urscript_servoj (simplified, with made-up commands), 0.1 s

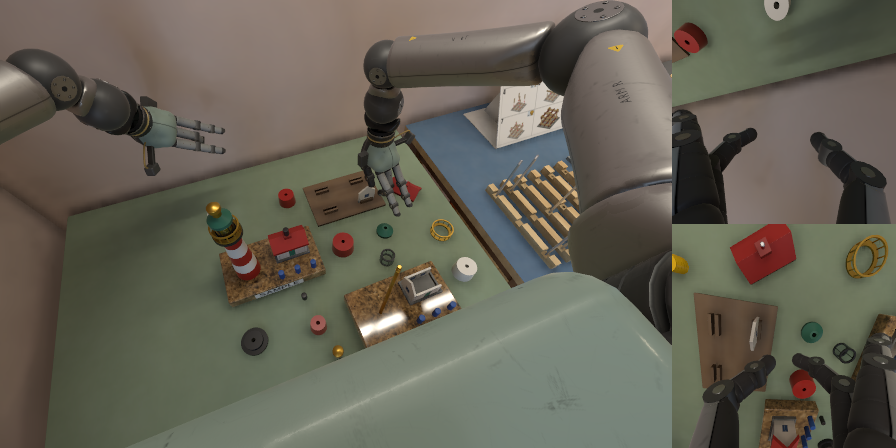R joints 93 40 -114 83 -72 7 -61, 555 -302 921, -9 -1 -100, -97 -24 9, 18, tips 0 -19 145, 23 95 136, 0 17 147, -23 103 129. L joints 91 29 -99 74 -49 -9 21, 763 116 1031, 51 -24 -83, 39 92 -2, 61, tips 0 40 145, 23 -98 133, 0 -39 147, -23 -96 135. Torso joints 818. Base. Head -21 57. Camera 122 -25 1531, 50 -19 -84, -36 -93 0
right: servoj([1.6177, 0.7048, -1.9867, 1.4484, -1.2645, 0.1280, -1.0718])
right: rq_move(218)
right: set_thumb([0.000, -0.019, 0.145])
right: set_index([0.023, 0.095, 0.136])
right: set_middle([0.000, 0.017, 0.147])
right: set_ring([-0.023, 0.103, 0.129])
left: servoj([1.5808, 0.5005, -1.7313, 1.2960, -0.8567, -0.1610, 0.3734])
left: rq_move(131)
left: set_thumb([0.000, 0.040, 0.145])
left: set_index([0.023, -0.098, 0.133])
left: set_middle([0.000, -0.039, 0.147])
left: set_ring([-0.023, -0.096, 0.135])
set_torso([0.818])
set_base([0.000, 0.000, 0.0000])
set_head([-0.3648, 0.9986])

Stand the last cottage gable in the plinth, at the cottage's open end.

right: servoj([1.5626, 0.6277, -1.9689, 1.2632, -1.2446, 0.1519, -0.9793])
right: set_index([0.023, 0.099, 0.132])
right: set_middle([0.000, 0.018, 0.147])
right: set_ring([-0.023, 0.102, 0.129])
left: servoj([1.5809, 0.5017, -1.7312, 1.2994, -0.8573, -0.1623, 0.3745])
left: rq_move(132)
left: set_index([0.023, -0.102, 0.130])
left: set_ring([-0.023, -0.100, 0.132])
